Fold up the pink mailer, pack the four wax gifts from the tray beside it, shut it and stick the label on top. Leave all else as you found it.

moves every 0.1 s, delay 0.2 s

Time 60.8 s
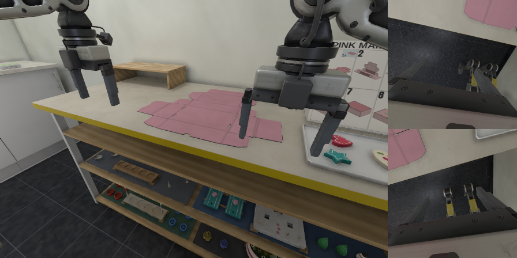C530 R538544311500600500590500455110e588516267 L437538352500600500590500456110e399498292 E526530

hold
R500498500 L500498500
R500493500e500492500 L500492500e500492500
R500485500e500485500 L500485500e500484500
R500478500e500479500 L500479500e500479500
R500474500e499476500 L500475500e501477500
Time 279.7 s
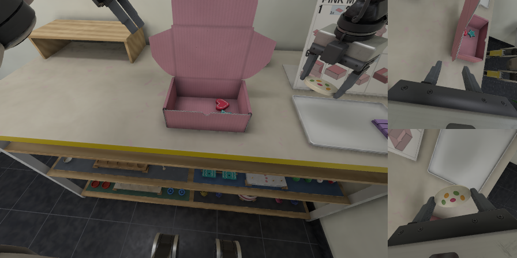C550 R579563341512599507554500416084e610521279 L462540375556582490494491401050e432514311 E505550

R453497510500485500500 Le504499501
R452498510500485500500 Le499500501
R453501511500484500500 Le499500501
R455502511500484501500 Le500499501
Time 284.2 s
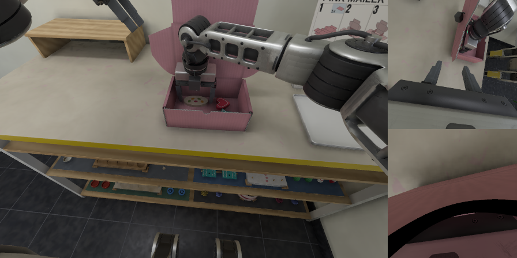C550 R502587357501599514600500491093e556531303 L462539375557582490494492401050e433512310 E505550

R499458488
R499466488
R500483493
hold
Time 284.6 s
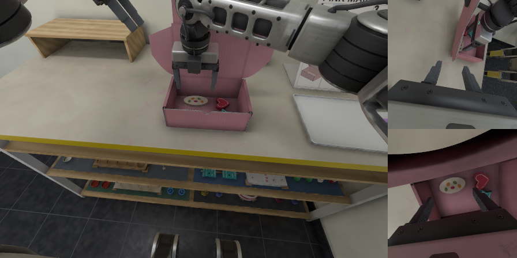C550 R501571353501599514600500491093e558523303 L462539375557582490494492400050e433512310 E505550

hold
hold
R502495496500507501497
R506490492499515502500
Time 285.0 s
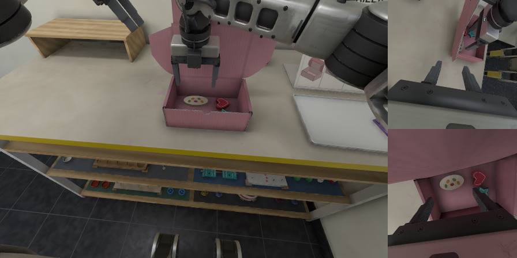C550 R501570353501599514600500491093e559523303 L462539375557582490494492400050e433512310 E505550

R510489490499518503500 L500500500
R514491490499519503500
R518492490499518502500
R521492490499518502497
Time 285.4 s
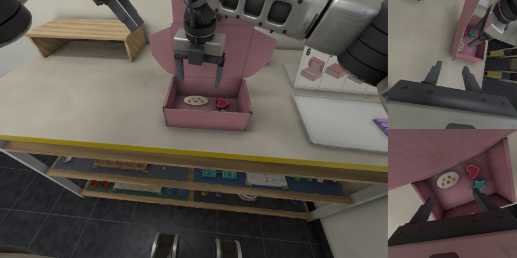C550 R506566349501599513594503466090e564521302 L462539375557582490494492400050e433512310 E505550

R524493490499518502500
R526494491499518502497
R528495493499518502500
R529496494499518502497
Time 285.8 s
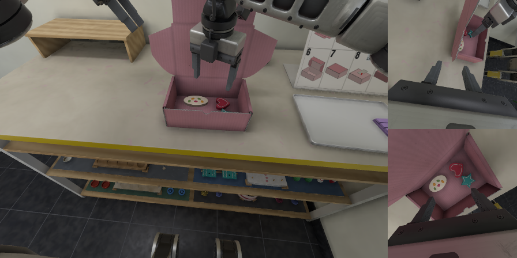C550 R516563345501599511581506442084e575520300 L462539375557582490494492401050e433512310 E505550

R531497493499518502500
R532497491499518502497
R533497491499518502500
R533497492499518502497
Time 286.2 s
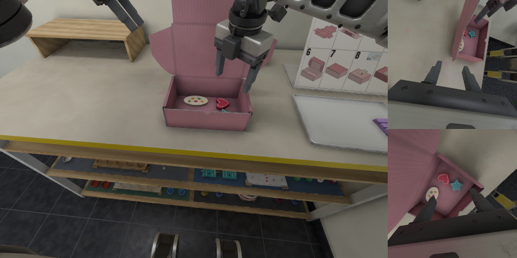C550 R527561342501599510565507424078e584520297 L462539375557582490494492401050e433512310 E505550

R534497493499519501500
R535498493499519501497
R536499493499518502500
R537500493499518502497
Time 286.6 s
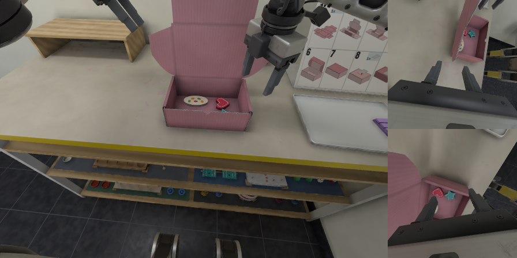C550 R544560338501600509537508408072e598521289 L462539375557582490494492401050e433512310 E505550

R537501493499518501500
R537501494499518501497
R538500495499518501500
R539499496499518501497
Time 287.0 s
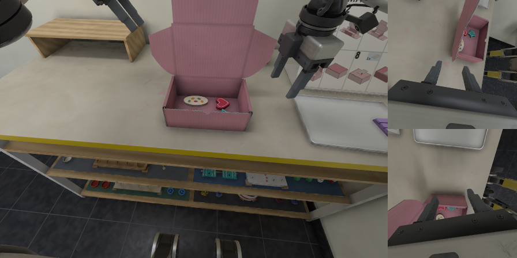C550 R560560335501600508511508401066e608522280 L462539375557582490494492400050e433512310 E505550

R539500495499518501500
R538501495500518501500
R538501495500518501500
R538502495499518501500
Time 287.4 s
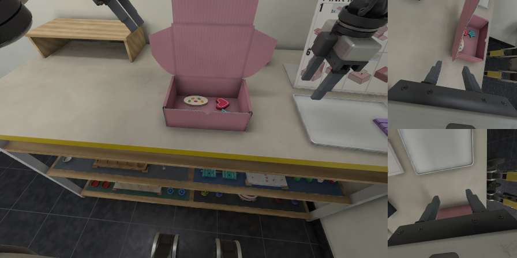C550 R577560333501600507483507402063e616523272 L462539375557582490494492400050e433512310 E505550

R538504495499518501500
R537506494499519501503
R536506492499519501500
R536505492499518500497
